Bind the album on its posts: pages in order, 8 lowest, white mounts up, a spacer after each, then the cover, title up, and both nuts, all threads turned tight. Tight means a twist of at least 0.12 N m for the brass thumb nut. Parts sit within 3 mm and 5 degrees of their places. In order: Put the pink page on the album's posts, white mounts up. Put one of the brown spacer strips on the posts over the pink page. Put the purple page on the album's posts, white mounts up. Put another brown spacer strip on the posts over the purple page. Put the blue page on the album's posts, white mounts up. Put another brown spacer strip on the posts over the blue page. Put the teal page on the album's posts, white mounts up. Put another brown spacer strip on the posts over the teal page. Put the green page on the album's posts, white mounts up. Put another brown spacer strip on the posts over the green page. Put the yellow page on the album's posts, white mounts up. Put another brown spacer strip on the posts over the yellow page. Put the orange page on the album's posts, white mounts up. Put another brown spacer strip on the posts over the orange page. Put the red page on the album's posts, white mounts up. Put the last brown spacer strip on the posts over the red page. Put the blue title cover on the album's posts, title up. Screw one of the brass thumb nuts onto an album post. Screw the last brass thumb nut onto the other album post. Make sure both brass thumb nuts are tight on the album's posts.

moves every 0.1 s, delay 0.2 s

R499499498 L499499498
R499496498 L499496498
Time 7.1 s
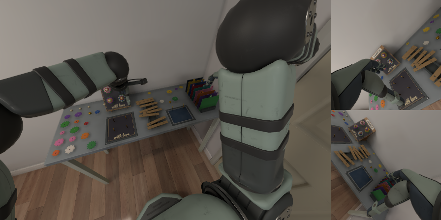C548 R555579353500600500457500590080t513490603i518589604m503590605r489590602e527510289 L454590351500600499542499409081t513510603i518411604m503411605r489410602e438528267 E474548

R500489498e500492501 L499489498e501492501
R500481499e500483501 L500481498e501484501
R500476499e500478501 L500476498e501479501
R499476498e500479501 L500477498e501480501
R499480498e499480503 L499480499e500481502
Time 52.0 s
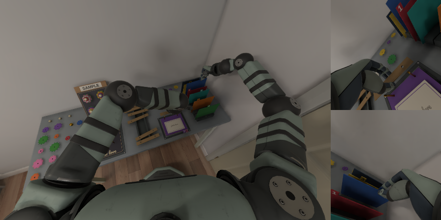C558 R555625390478597505491493599000t512532604i514541605m506537554r492534549e594580300 L507653344504600496533495406018t513476605i520446606m505446605r491466553e466564301 E494557

L501502491
Rr500501499 L501504494
L500504497
L499504499
L498504499
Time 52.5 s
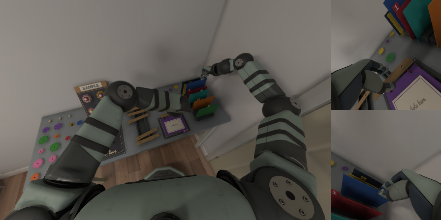C558 R555625390478597505491493599000t512532604i514541605m506538553r492535547e594580300 L507655341504600496532495405018t513476605i520446606m505446605r491466553e466564301 E494557

L499503499
L499502499
hold
hold
hold
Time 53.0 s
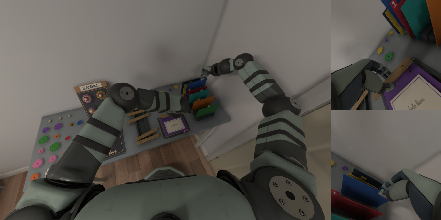C558 R555625390478597505491493599000t512532604i514541605m506538553r492536547e594580300 L507657341504600496532495405018t513476605i520446606m505446605r491466553e467566301 E494557

R498499498 L499503499
R496498498 L499509498
R492498496 L499515498501500500500
R487497494500500501500 L499518499t500496499m500501500r500500499e502519500
R481497492 L499514499t500499500i500501500m500501500e500517500
R475495490499499502500t503513495 L499507499t500501500i500499500m500499500r500500501
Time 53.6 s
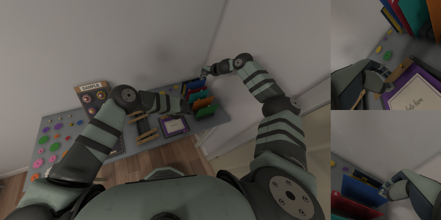C558 R554625390478597505491493599000t512532604i514541605m506538553r492536547e594580300 L507661341504600496532495405018t513476605i520446606m505446605r491466553e467568301 E494557

R466493487499499503500 Lr500500501
R461494484499500503500e489505507 L499500498t500501500i500499500m500499500
R456493482499500502500e485505509 L499496498t500501500i500498500m500499500
R452493481499500502500e483504510 L498491499i500499500m500499500
R452493479500499502500e484503509 L493478499500499500500t500504500i500496500m500495500
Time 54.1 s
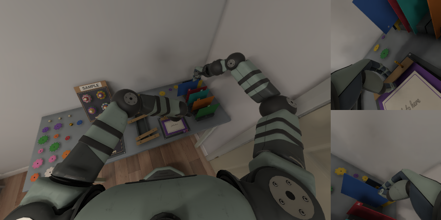C558 R539622384474597503491494599000t513532604i514542605m506538553r492536547e592581302 L507664341504600497532496405020t512478605i520445606m505445606r491466553e467572301 E494557

R457495476503500502500 L485467498501498500500i500496500r500500501
R474498470510500504500 L471466497501497501500m500497500r500500502
R491504464515500505500 L457476496500497501500t500501499
R503507461518500506500 L449487496500497501500
R503507461519500507500e537523461 L446496496501497501500r500500501e464483501
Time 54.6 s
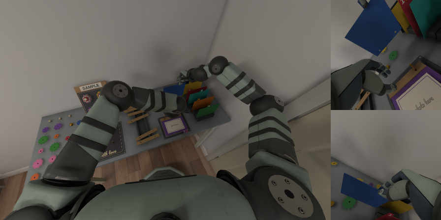C558 R518621373470595508491489599000t513532604i514542605m506538553r492536547e589584303 L502654341504600498534497406029t512481605i520441606m505440606r491466554e462563303 E494557

R502507464518500506500e532523460 L447503497501496501500
R502507466516500506500e524526459 L450506497500496501500
R502507469515499505500e517528460 L454509497500497501500
R503507471515499505500e510531462 L457512497500498501500
R503507472515500505500e502533466 L459514497500497501500
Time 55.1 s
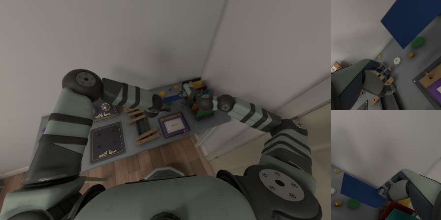C558 R519624356460584536494458591000t513532604i514542605m506538553r492536547e606595284 L475652340502600499540498408029t512481604i520440606m505440606r491466555e442556304 E494557

R504509469517501506500e497535466 L466516497501497501500
R505511466519501506500e494533465 L476516497501498501500
R506513465520501506500e494529466 L487511498
R505513465520501506500
R504514465521501506500
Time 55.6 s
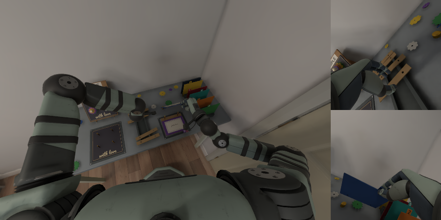C558 R522628341452567557500435576000t513532604i514542605m506538553r492536547e608611265 L457659339500600499544499410029t512481604i520440606m505440606r491466555e430559303 E494557

R504515465521501506500
R503517465520501507500
R503518466520501507500e484521474
R502521469519500506500e479523474
R502523473519500506500e473524474
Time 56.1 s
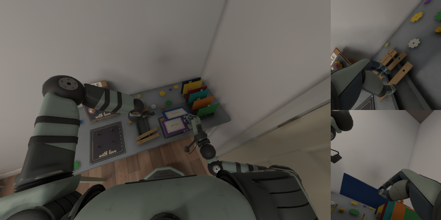C558 R524635323448537577510413548000t513532604i514542605m506538553r492536547e604621251 L456660339500600499544499410029t512481604i520440606m505440606r491466555e429560303 E494557

R501522480516500505500e470523477
R500519487512500504500e471520480
R500512494507500502500e481512488
hold
hold
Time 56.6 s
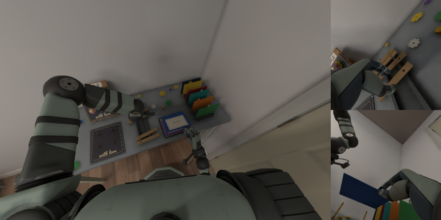C558 R525645312446507584519404520000t513532604i514542605m506538553r492536547e591633238 L456660339500600499544499410029t512481604i520440606m505440606r491466555e429560303 E494557

hold
hold
R498500504 L500504499
R497501509500500499500 L500509499
R496503512 L500513500
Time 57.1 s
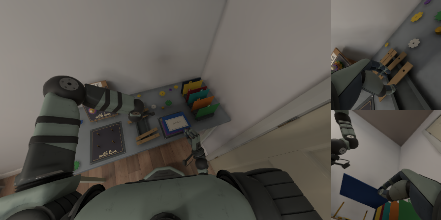C558 R525646311446505584519404518000t513532604i514542605m506538553r492536547e589634237 L456660339500600499544499410029t512481604i520440606m505440606r491466555e429560303 E494557

R496505512 L500513500t500499500i500504499m500502499
R497506507 L500509499t500495500i500507499m500506499
R499506502 Li500506500m500505500
R500507499 Lt500496500i500504500m500504500
R500507499 Lt500496500i500505500m500504500
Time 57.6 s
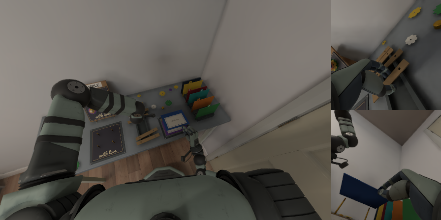C558 R524649316446506584518403518000t513532604i514542605m506538553r492536547e586636240 L456666339500600499544499410025t512480604i520444605m505442605r491466555e430564304 E494557

R499507500 Lt500501500i500501500m500505500
R499505500 Lt501500500i500501500m501500500
Lt501495499i499502499m500500499r500500499
L499497499r500500498
R499500499 L499490499m500502499
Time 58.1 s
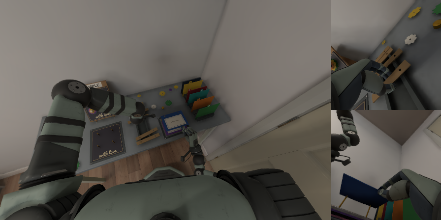C558 R524652317446505584518403518000t513532604i514542605m506538553r492536547e583637240 L456666339500600499544499410019t512479605i520447606m505447606r491466555e430564304 E494557

L500482499t500496499r500500498
L500479499r500500498
R500499499 L499481499
L499488499
hold
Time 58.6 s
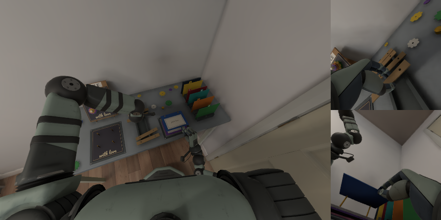C558 R524652317446506584518403518000t513532604i514542605m506538553r492536547e583638240 L456660339500600499544499410018t513477604i520447605m506447605r491466553e429560303 E494557

L500499499
hold
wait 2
R500504499
R500509499499500500500
R499515499497501499500
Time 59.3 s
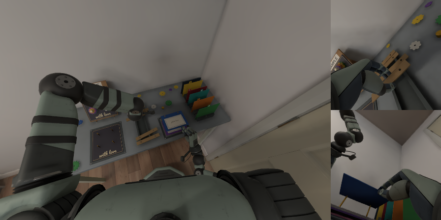C558 R524652317446506584518403518000t513532604i514542605m506538553r492536547e583638240 L456657339500600499544499410018t513477604i520447605m506447605r491466552e429558303 E494557

R500518499494501498500t503510497i501493498
R500518499492500497500t501503499i500498499
R500515498492500497500t500499500i500501500 L500499499
R500509498495500498500
R500504498
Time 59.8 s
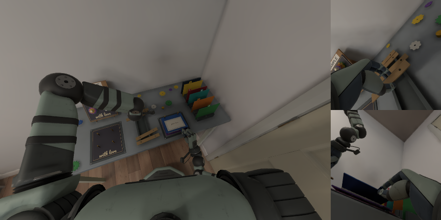C558 R524660317447513584516405525000t513532605i514542605m506538553r492536547e581638239 L456657339500600499544499410018t513477604i520447605m506447605r491466552e429558303 E494557

Rt500500499i499503501 Lt499496499
R500500498t500498499i499505501
R502499494t500494499i498512500m500499503r500499503
R504499488t500494500i498512499m500500505r500498505e505498490 L501499499
R505497482498500500500t500496500i499508499m500500505r500498505e510495488 L505498499
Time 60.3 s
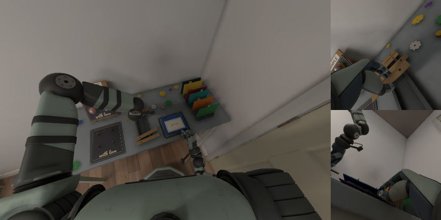C558 R524663316447518583514406530000t512529604i514543605m506538553r492536547e582638239 L456657339500600499544499410018t512477604i520447605m506447605r491466552e429558303 E494557

R506493481496500499500t500500501m500498504r500499505e518490490 L510497500
R505483487491500497500i500500501m500499503r500500504e531481498 L515496501499501500500
R504473496486500495500t500503500m500499503r500500503e541473505 L521497501
R506465510483500494500i500499500 L528495503500502500500
R510463522482500493500m500500502r500500501 L535494504500502499500
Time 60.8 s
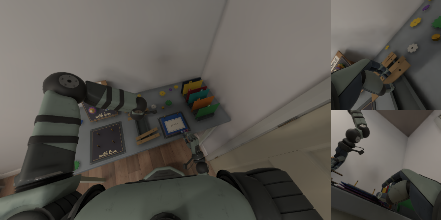C558 R527660310448524582513408536008t512524605i513553605m506536559r492534554e590633235 L460656340500600499544499410018t512477604i520447605m506447605r491466552e432557304 E494557

R514464534481500493500 L541492505500502499500
R516467540481500493500 L546492505499503499500
R517469543481500493500 L551492505499503499500
R518472544481500492500e523454530 L553493505500503499500e540508498
R517474543482500493500e519451528 L553495505500503499500
